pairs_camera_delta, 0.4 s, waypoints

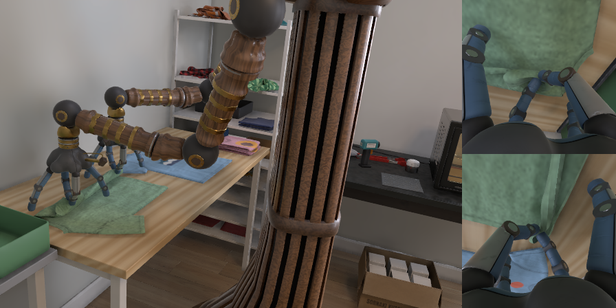R -450 59 1571, -9 94 31, -68 -29 67, 0, tips 0 -12 177, 116 0 177, 0 7 174, -116 0 177. L -515 146 1292, -9 94 31, 61 30 -73, 0, tips 0 11 177, 115 0 177, 0 -7 174, -116 0 177. Base. Camera 1427, 9 -94 -32

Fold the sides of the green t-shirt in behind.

R: position x=-14 y=+8 z=+8 rotation rx=+0.0 ry=+0.0 rz=+0.1 thumb thumb_x=+0 thumb_y=+19 thumb_z=-13 index index_x=+0 index_y=+0 index_z=+0 middle middle_x=+0 middle_y=-23 middle_z=-16 ring ring_x=+0 ring_y=+0 ring_z=-1 | L: position x=-10 y=+8 z=+6 rotation rx=+0.0 ry=+0.0 rz=+0.1 thumb thumb_x=+0 thumb_y=-20 thumb_z=-13 index index_x=+0 index_y=+0 index_z=+0 middle middle_x=+0 middle_y=+23 middle_z=-17 ring ring_x=+0 ring_y=+0 ring_z=+0
